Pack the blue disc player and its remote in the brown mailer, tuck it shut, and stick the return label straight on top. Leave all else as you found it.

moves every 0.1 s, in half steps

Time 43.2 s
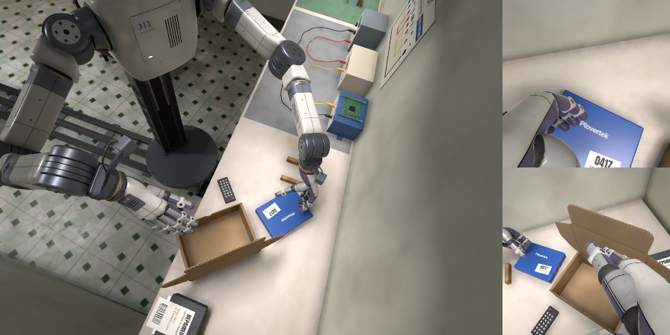C564 R469645304530576558560532427029t556604574i527644597m504653602r482645598l460623585e374647316 L556698316444575464417448520096t515516621i521403625m504403625r488403621l472403606e545646421

R584518518516536506500 L520484518501468526500t500486503i500505500m500506500r500505500l500507503
R587518519516536506500 L520482518503468528500i500506500m500505500r499505500
R586518517516538506500 L519484516503472525500t500487500i500506500l500505502
R585522515515538504500 L518488514502476520500t500488500i500506500m500505500r500505500l500504501
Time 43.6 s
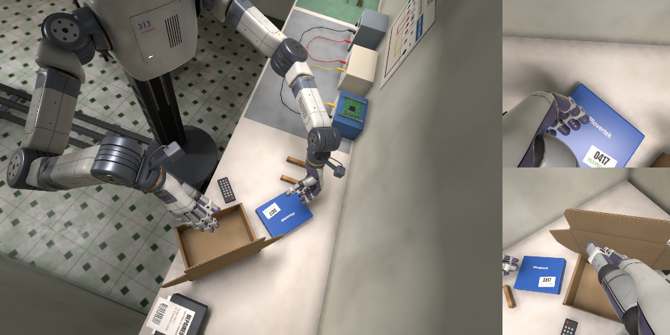C564 R489649308543570556536544418029t556604574i527644597m504653602r482645598l460623585e388650314 L560694320441564452426432501072t515498625i521411625m504410625r487410621l472410609e547646424

R587528514515536504500 L513492511500482514500t500490500i500506500m500505500r500505500l500504500
R588534513518536504500 L507494507501488509500t500496500i500505500m500505500r500505500
R588542513518538504500 L504496502502494506500i500502500m500501500
R589554510516538506500 Lt500493500i500504500m500502500
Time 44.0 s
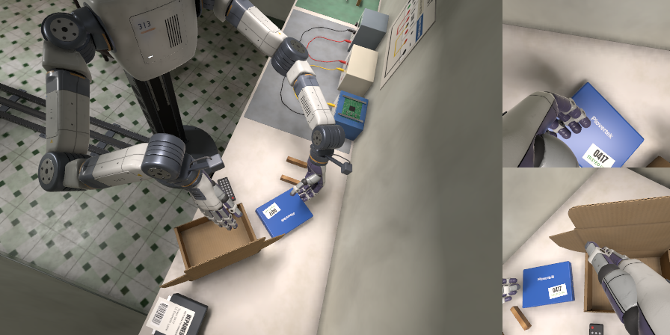C564 R506656311555566552513554417029t556604574i527644597m504653602r482645598l460623585e403652315 L561693321440561448431428494061t515491625i521416625m504415625r487415621l472414609e548646425

R589564508516536506500 L500500500t500498500i500502500m500501500
R588572506516536506500 Lt500492500i500505500m500503500
R586578503515536504500 Lt500502500i500498500m500501500
R583580502513534505500
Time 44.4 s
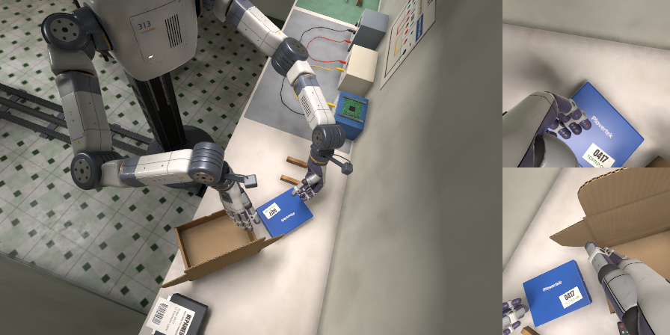C564 R522668312563563546494562422029t556604574i527644597m504653602r482645598l460623585e418657320 L561693321440561448431428494052t515486625i521419625m504417625r487416622l472414609e548646425

R582582501513534505500e570516533
R583582502513534505500e573510536
R580578502513532505500
R573570502512530503500
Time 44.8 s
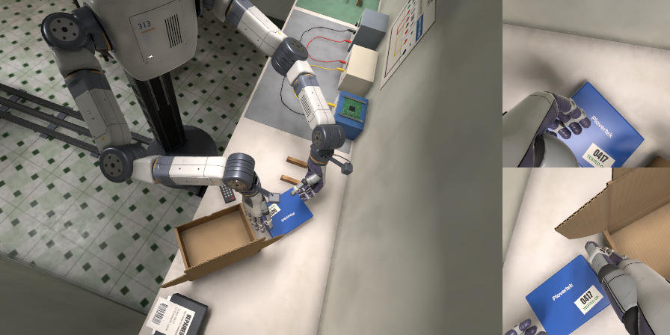C564 R540686312570561536474570433029t556604574i527644597m504653602r482645598l460623585e432660327 L561693321440561448431428494058t515489625i521416625m504417625r487416622l472414609e548646425

R557556501510524503500
R540540501507518503500
R523522498504510502500
R509510499
